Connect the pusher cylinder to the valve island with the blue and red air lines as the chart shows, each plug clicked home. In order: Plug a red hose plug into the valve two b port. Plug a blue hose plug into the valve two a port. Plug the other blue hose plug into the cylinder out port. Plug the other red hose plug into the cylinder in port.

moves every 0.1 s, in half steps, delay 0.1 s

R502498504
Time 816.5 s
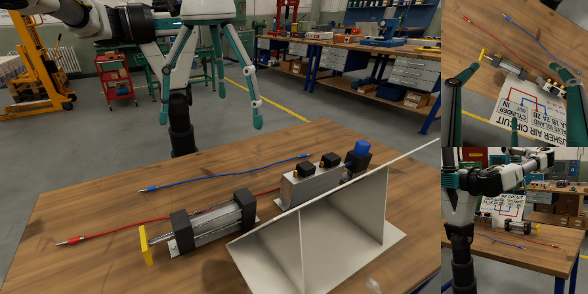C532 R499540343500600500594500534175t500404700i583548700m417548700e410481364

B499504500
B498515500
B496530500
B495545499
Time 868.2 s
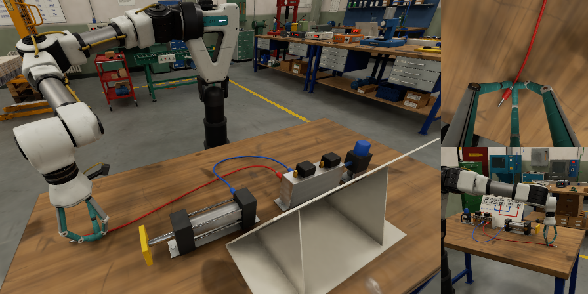C532 R416622336500600500537500407001t500488698i502502699m497503696e376521415

R502490504t500532486
R502482504500498500500
R508464506500494500500
R513448510500488500500
R525434514500478500500
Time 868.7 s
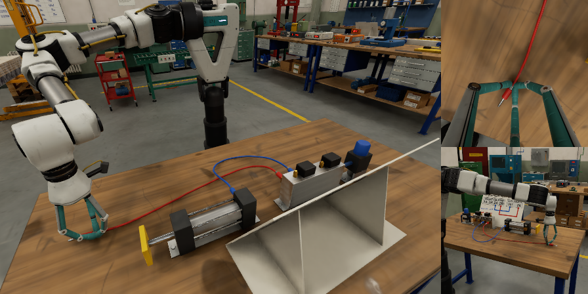C532 R416619337500600500539500408001t500488698i502502699m497503696e375520416

R533430520500470500500
R546440525500458500500
R554458531500448500500
R560474533500440500500
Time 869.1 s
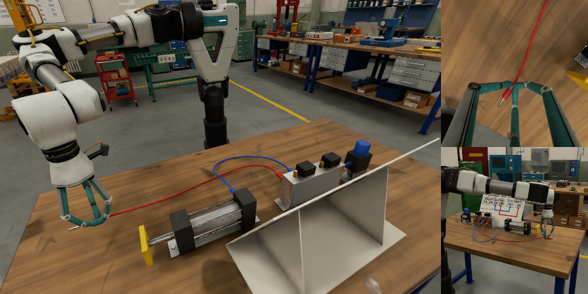C532 R422609340500600500556500417001t500488698i502502699m497503696e374518417

R563484536500438500500e506496492
R566490538502436501500e509496489
R568492540503434500500
R569494538503434500500
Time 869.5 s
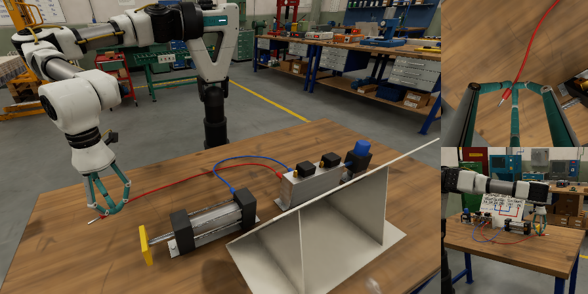C532 R433606346500600500583500444001t500488698i502502699m497503696e375517415

R566494538501434498500
R566494538500434500500
R566492538500434500500
R568492540500436500500
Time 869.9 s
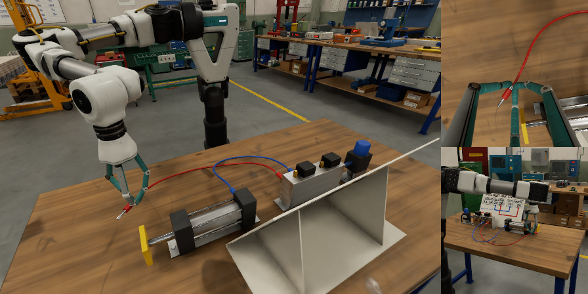C532 R445605352500600500598500482001t500488698i502502699m496503696e378518413

R566492538501436498500
R566494536501436498500
R563496533500440500500
R556504523500448500500
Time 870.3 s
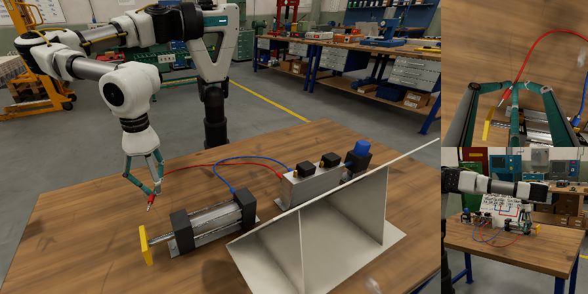C532 R456605358500600500598500521001t500488698i502502699m496503696e382520409

R546512512500460500500e523504480
R533518500500476500500
R522520491500488500500
R513518490
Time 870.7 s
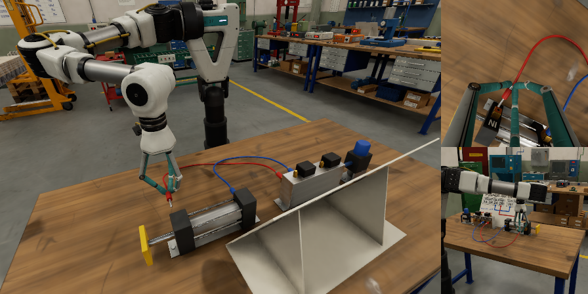C532 R463607359500600500591500542001t500488698i502502699m496503696e386521405

R509512492498498499500
hold
hold
hold
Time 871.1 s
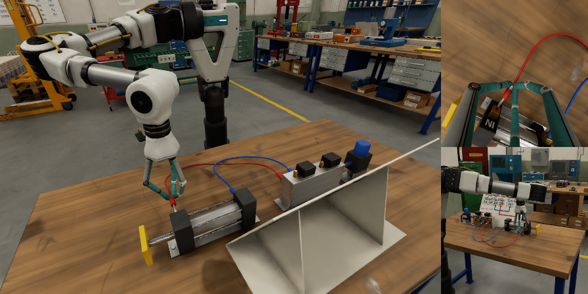C532 R465610358500600500590500543001t500488698i502502699m496503696e387522405

R500498503
hold
R502498501
R504498498500498500500
R505500494500496500500
R507500488500494500500
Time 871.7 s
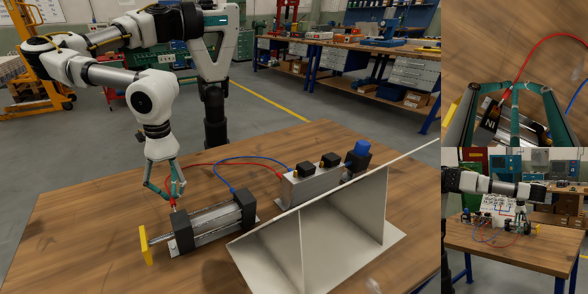C532 R465610357500600500590500544001t500488698i502502699m496503696e388522404

R511500483
R511500483
R508498486499498502500
R505498494
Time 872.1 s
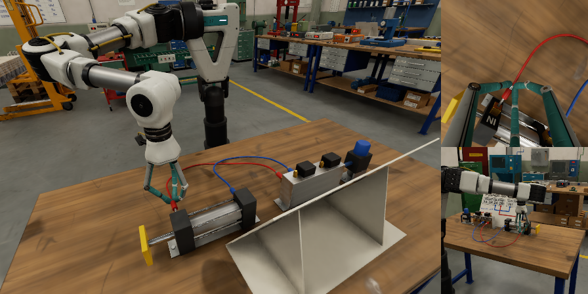C532 R466610354500600500589499546001t500488698i502502699m496503696e390522403

hold
hold
hold
R503496500
R505496494
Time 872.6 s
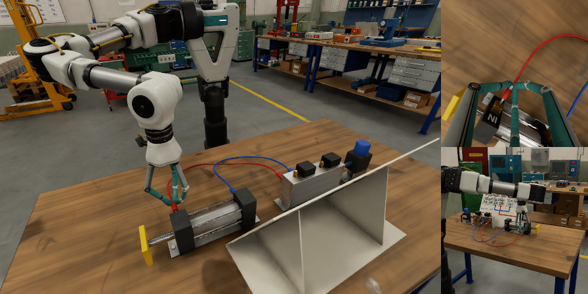C532 R466610353500600500589500546001t500488698i502502699m496503696e390523402

R510496487
R512496481t500534484i460477473m535479478
R514496475t500538481i456474468m539476474
R515494471t500542478i452471463m543473469
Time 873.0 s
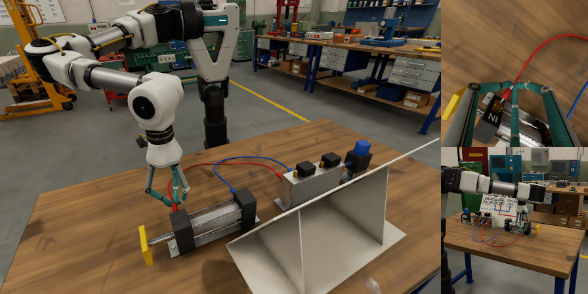C532 R467611352499600501589500546001t500488698i502502699m497504696e392523401

R515496471t500544477i450470461m545472467
R517496468
R518496463m544472468
R520496465
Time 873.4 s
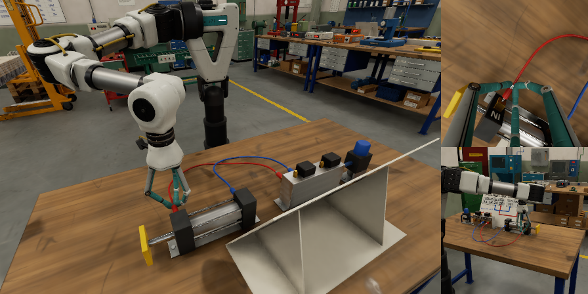C532 R468611350499600502589500546000t500488698i503503699m499504695e395524399

Ri448470460
Rm541472470
Ri447470460
R510494487
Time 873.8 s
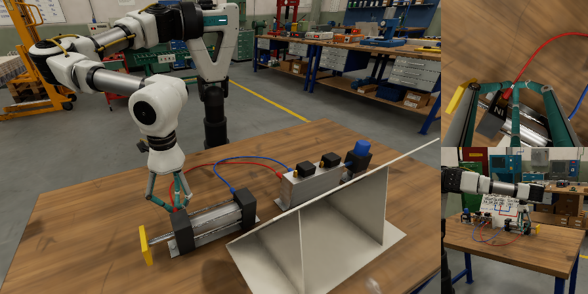C532 R469611348499600501589500546001t500488698i504502699m500504695e396524399

hold
R510494487
R508494493
R504494498
R501494506
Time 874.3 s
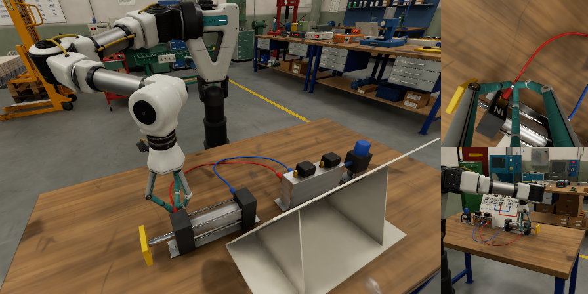C532 R469611348499600501589500546001t500488698i504502699m500504695e396524399

R500496510
R500496510
hold
hold
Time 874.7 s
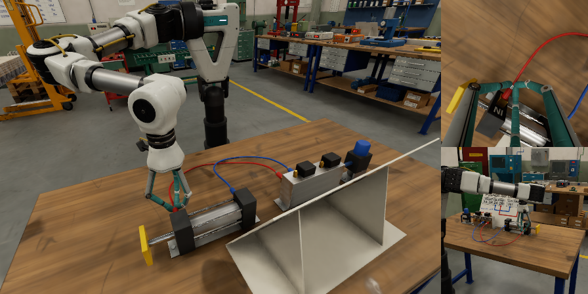C532 R469610348500600500589500546000t500488698i504502699m500503695e394523400

Rt500543477i448471460m541473470
R502496504t500531485i461479474m529480482
Rt500508496i490495492m503495497
R501494506t500492501i512508500m483507504
R500490507t500489502i516510501m481508505
R500484507t500489502i518510502
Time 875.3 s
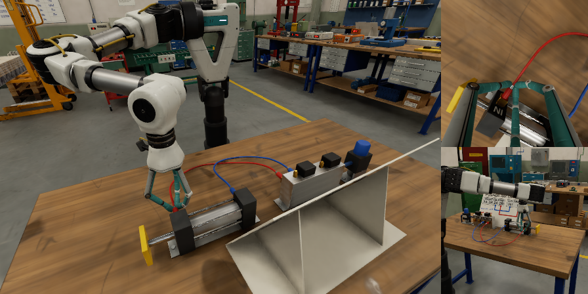C532 R469610348500600500589500546012t500484698i509506698m492507697e394523400

R500472507t500495501i508504501
R498460509t500501500i501500500
R496442515t500502500
R493428522i498499500
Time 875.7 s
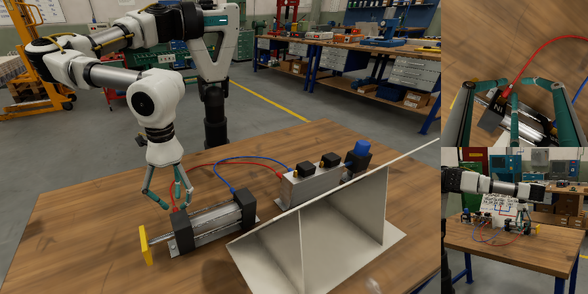C532 R468605349500600500589500546034t500477700i521512700m481512700e392521401

R492416534e475464513
R487408543
R486410545
R487418543
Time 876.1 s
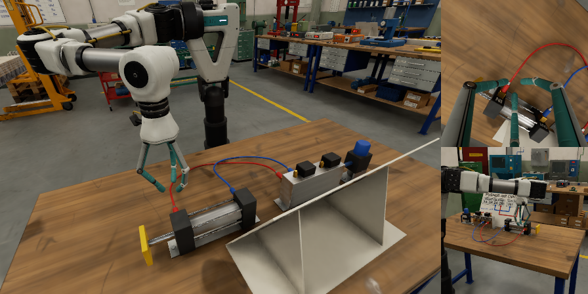C532 R466591355500600499589500546032t500477700i519511700m481512700e387515404

R492438534
R495456524
R497476513
hold
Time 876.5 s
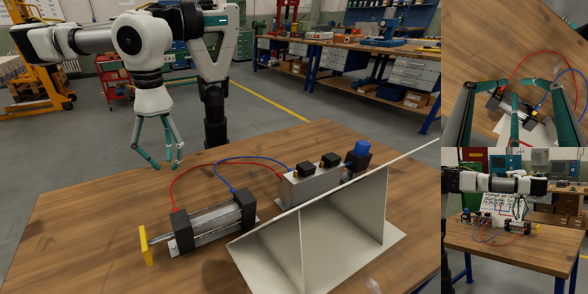C532 R465581360500600499589500546032t500477700i519511700m481512700e385512405

hold
hold
hold
hold
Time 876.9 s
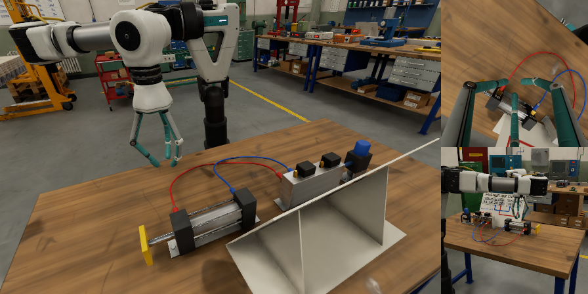C532 R464580360500600500589500546032t500477700i519511700m481512700e385512405

hold
hold
hold
hold
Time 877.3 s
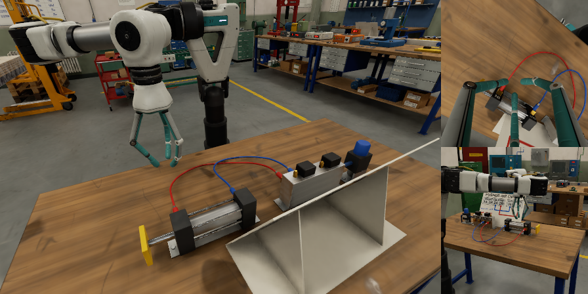C532 R464580360500600500589500546032t500477700i519511700m481512700e385512405

hold
hold
hold
hold
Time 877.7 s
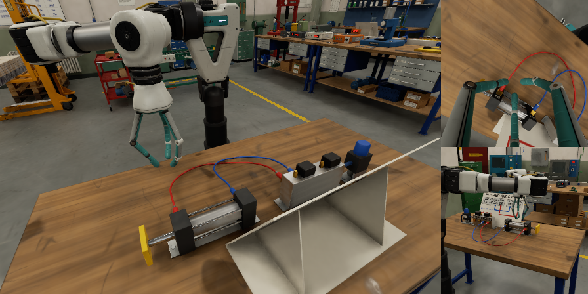C532 R464580360500600500589500546032t500477700i519511700m481512700e385512405

done
